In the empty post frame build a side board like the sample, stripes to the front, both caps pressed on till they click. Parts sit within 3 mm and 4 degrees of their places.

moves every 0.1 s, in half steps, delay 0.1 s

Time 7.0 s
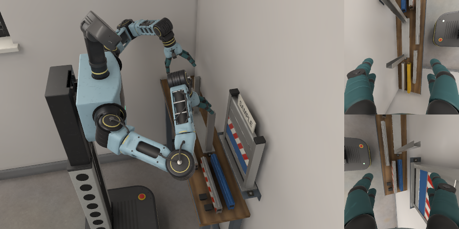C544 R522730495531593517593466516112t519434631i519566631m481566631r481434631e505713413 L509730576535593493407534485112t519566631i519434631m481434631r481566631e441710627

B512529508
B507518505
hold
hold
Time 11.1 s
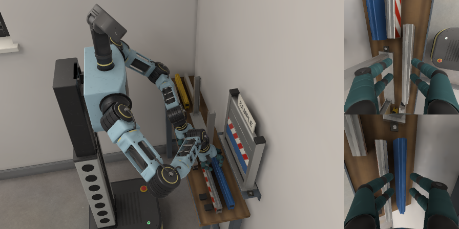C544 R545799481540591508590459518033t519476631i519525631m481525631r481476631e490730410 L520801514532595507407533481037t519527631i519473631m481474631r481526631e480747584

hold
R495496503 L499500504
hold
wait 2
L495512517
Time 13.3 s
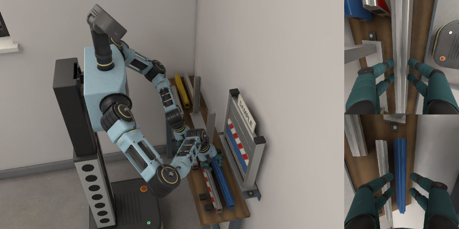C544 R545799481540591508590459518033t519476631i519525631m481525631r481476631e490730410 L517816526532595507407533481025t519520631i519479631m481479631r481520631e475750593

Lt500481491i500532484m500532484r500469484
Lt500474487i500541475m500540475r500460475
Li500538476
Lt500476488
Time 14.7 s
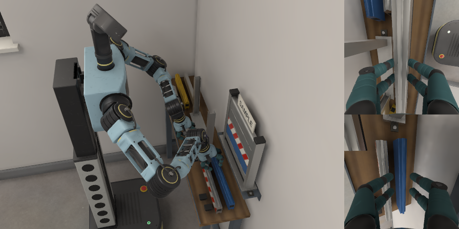C544 R545799481540591508590459518033t519476631i519525631m481525631r481476631e490730410 L517799531532595506407533481019t519518630i519483630m481483630r481518630e476743602

L488406593496500505500
L494398588496500505500
L502388574498502506500
L514376550498502506500e507442538
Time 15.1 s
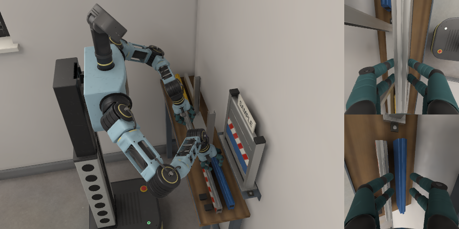C544 R545799481540591508590459518033t519476631i519525631m481525631r481476631e490730410 L516785543530595504407530480019t519518630i519483630m481483630r481518630e473738613

L523368532e522440517
L529364522497500503500e530438505
L531364516497500503500e532424506
L535370515497500503500e532408504
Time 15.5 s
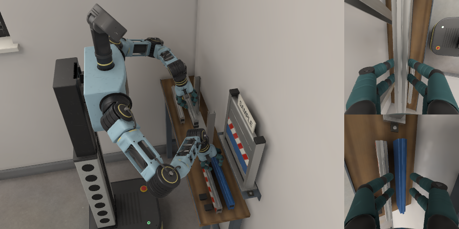C544 R545799481540591508590459518033t519476631i519525631m481525631r481476631e490730410 L520762551528596502406527481019t519518630i519483630m481483630r481518630e476726618

L539378516497500503500e529406501
L552406516497500503500e522430496
L560438516e521456486
L560470515e514478488
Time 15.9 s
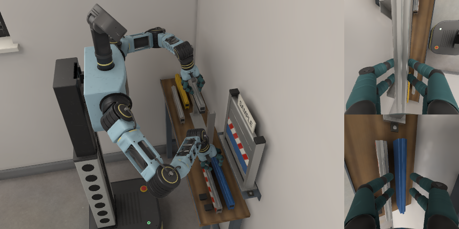C544 R545799481540591508590459518033t519476631i519525631m481525631r481476631e490730410 L526745553526597500405525480019t519518630i519483630m481483630r481518630e479715618

L552490514
L533498508
hold
hold
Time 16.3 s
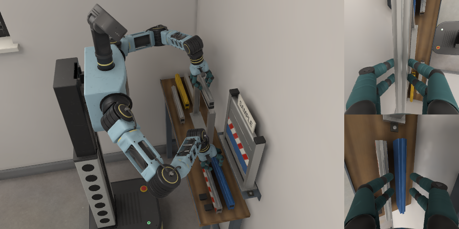C544 R545799481540591508590459518033t519476631i519525631m481525631r481476631e490730410 L536742555525597499405524480019t519518630i519483630m481483630r481518630e481712616

L497498501
hold
hold
L499506502501500503500
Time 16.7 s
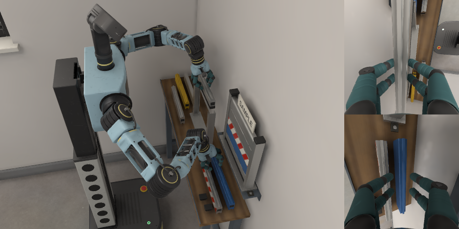C544 R545799481540591508590459518033t519476631i519525631m481525631r481476631e490730410 L536742555525597499405525480019t519518630i519483630m481483630r481518630e481712616

L501512503
L502518501
L500518500499500502500
L497518501
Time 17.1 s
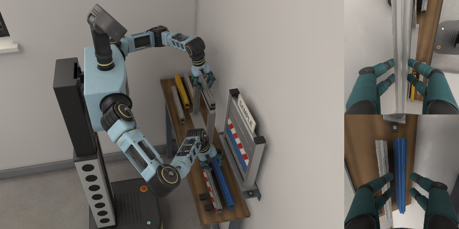C544 R545799481540591508590459518033t519476631i519525631m481525631r481476631e490730410 L537744555524597500405523480019t519518630i519483630m481483630r481518630e482713615

L497516503
L496514507
L496512507
L494514505
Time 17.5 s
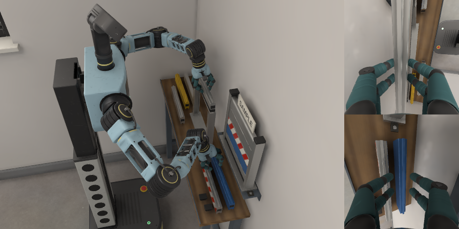C544 R545799481540591508590459518033t519476631i519525631m481525631r481476631e490730410 L537748556523597500405523480019t519518630i519483630m481483630r481518630e481714616

L495516503502500501500
L497522501504500501500
L498526499506500500500i500536477r500461474
L499534497508500500500
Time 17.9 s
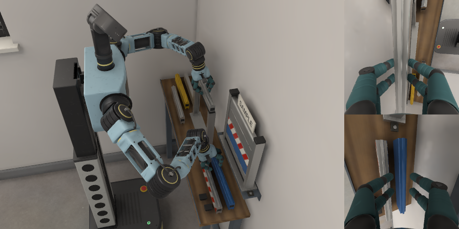C544 R545799481540591508590459518033t519476631i519525631m481525631r481476631e490730410 L537751555523597501405523481019t519518630i519483630m481483630r481518630e481715616

L499542497508500500500
L498552499
L496564499
L496582501
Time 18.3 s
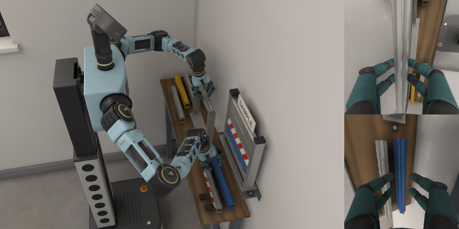C544 R545799481540591508590459518033t519476631i519525631m481525631r481476631e490730410 L537758555522597505404523482019t519518630i519483630m481483630r481518630e481718614

L496602501
L497616501e486542498
L497624501e487542494
L496626501
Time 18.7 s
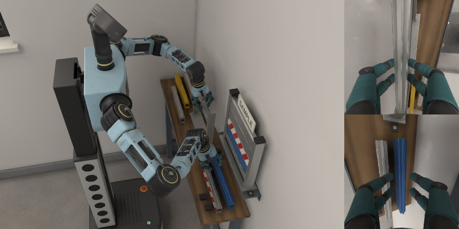C544 R545799481540591508590459518033t519476631i519525631m481525631r481476631e490730410 L537779555522597505404523482019t519518630i519483630m481483630r481518630e479726614

L496626501
L496620501
L496612501
L496596501
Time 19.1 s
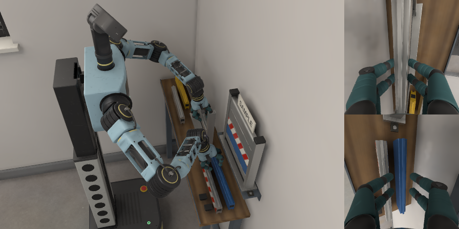C544 R545799481540591508590459518033t519476631i519525631m481525631r481476631e490730410 L537797555522597505404523482019t519518630i519483630m481483630r481518630e477732612

L496578501
L497562501
L497550501t500481492i500529485m500529485r500468483e500514487
L497532501t500493498i500510496m500510496r500488496
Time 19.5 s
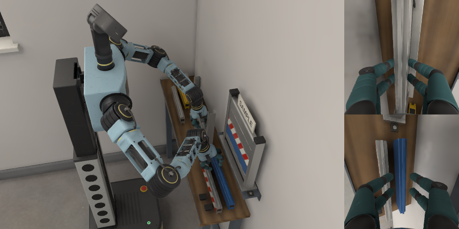C544 R545799481540591508590459518033t519476631i519525631m481525631r481476631e490730410 L537812555522597505404523482019t519518630i519483630m481483630r481519630e476739608

Lt500501500i500499500m500499500r500501500
Lt500503500i500497500m500497500r500503500
Lt500504500i500497500m500497500r500504500
hold
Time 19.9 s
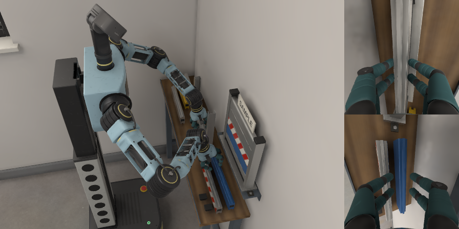C544 R545799481540591508590459518033t519476631i519525631m481525631r481476631e490730410 L537814555523597505404523482025t519521630i519480630m481480630r481521631e476739608

Lt500501500
Lt500502500i500497500m500497500r500502500
Lt500502501i500496501m500496501r500502501
Lt500502501r500502501
Lt500502501r500502500
Li500498500m500498500r500501500
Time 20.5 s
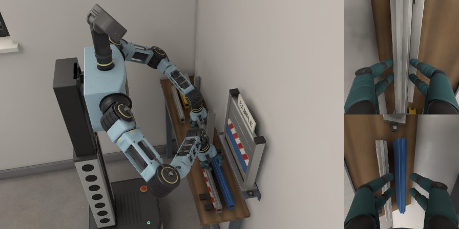C544 R545799481540591508590459518033t519476631i519525631m481525631r481476631e490730410 L537814555523597505404523482033t519525631i519475631m481475631r481525631e476739608

Li500499500
Lm500499500
hold
R505506497499500502500t500501500i500499500m500499500r500501500
R516516488501500504500
R529528480500500506500
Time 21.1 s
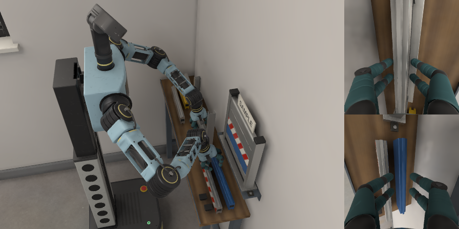C544 R545799481539592508590460518032t519476631i519524631m481524631r481476631e490730410 L537814555523597505404523482035t519526631i519474631m481474631r481526631e476739608

R536534473500500508500i500499500m500499500r500501500
R535540469498500508500
R530544465498500508500
R522546469497500510500
